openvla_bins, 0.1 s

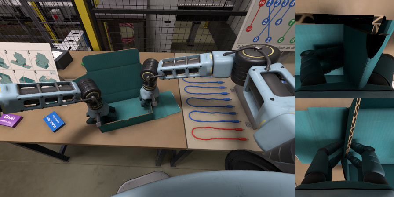R 7 27 650, -1 59 81, -96 22 -17, 0, tips 19 -6 131, 19 8 130, -19 7 131, -19 -7 131. L -211 104 620, -3 59 81, -96 21 -19, 13, tips 19 21 110, 19 -9 105, -19 -9 105, -19 21 110. Base. Camera 567, 0 -58 -81

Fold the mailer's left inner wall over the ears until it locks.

128 128 128 128 128 128 0 128 128 128 128 128 128 128 128 128 128 128 128 128 128 128 128 128 128 66 128 131 129 128 120 130 128 120 130 128 131 129 128 128 128
